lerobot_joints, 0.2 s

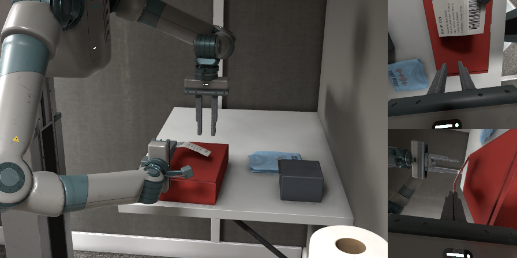R joints 0 49 -44 115 138 -41 -18, 335 -62 128, 4 100 0, -1 0 -100, 0. L joints 62 29 -83 128 66 -99 5, 417 78 127, 0 0 -100, -100 1 0, 30. Torso joints 790. Base. Camera 576 -1344 634, -13 93 -33, 99 14 0
{"right_j1.pos": -0.4, "right_j2.pos": 49.0, "right_j3.pos": -44.0, "right_j4.pos": 114.5, "right_j5.pos": 137.6, "right_j6.pos": -40.8, "right_j7.pos": -18.3, "right_grip.pos": 0, "left_j1.pos": 61.8, "left_j2.pos": 28.5, "left_j3.pos": -82.7, "left_j4.pos": 127.9, "left_j5.pos": 66.1, "left_j6.pos": -99.4, "left_j7.pos": 5.4, "left_grip.pos": 23, "t1.pos": 789.6, "forward.pos": 0.0, "left.pos": 0.0, "turn_left.pos": 0.0}

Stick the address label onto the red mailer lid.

{"right_j1.pos": -0.5, "right_j2.pos": 48.9, "right_j3.pos": -43.9, "right_j4.pos": 114.2, "right_j5.pos": 137.7, "right_j6.pos": -41.2, "right_j7.pos": -18.5, "right_grip.pos": 4, "left_j1.pos": 62.0, "left_j2.pos": 27.7, "left_j3.pos": -82.7, "left_j4.pos": 127.1, "left_j5.pos": 66.2, "left_j6.pos": -99.4, "left_j7.pos": 5.4, "left_grip.pos": 23, "t1.pos": 789.6, "forward.pos": 0.1, "left.pos": 0.0, "turn_left.pos": 0.0}
